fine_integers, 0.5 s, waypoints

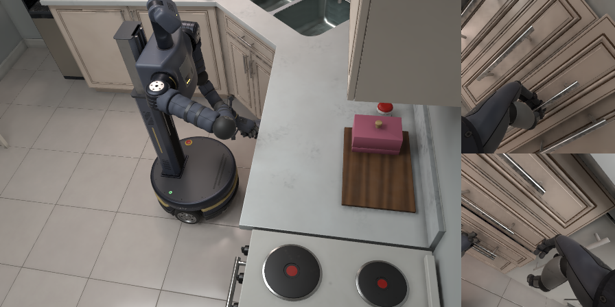R 405 -71 692, 7 -1 -100, 100 1 7, 44, tips 15 17 125, 24 76 126, 6 76 125, -10 40 66, -22 40 59. L 460 116 486, 70 1 -71, -71 -1 -70, 0, tips 16 -41 123, 24 -48 124, 5 -44 121, -10 -42 56, -22 -42 51. Base. Camera 765 -1379 2196, -22 60 -77, 97 21 -11
40527,-7113,69191,21750,21874,745,4386,1529,1730,12476,2378,7650,12575,612,7584,12542,-967,3987,6584,-2159,3955,5942,45953,11621,48571,-17691,17508,-7181,0,1556,-4135,12266,2351,-4825,12429,524,-4396,12088,-1000,-4216,5608,-2192,-4190,5058,0,0,0

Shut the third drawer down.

40484,-7130,69217,21748,21873,755,4380,1537,1738,12477,2375,7657,12573,609,7591,12538,-970,3979,6583,-2130,3964,5900,47274,11476,49060,-17676,17484,-7204,0,2181,-8047,9764,1656,-2749,11237,451,-3138,11151,-1030,-4199,5637,-2139,-4149,5079,0,1,3
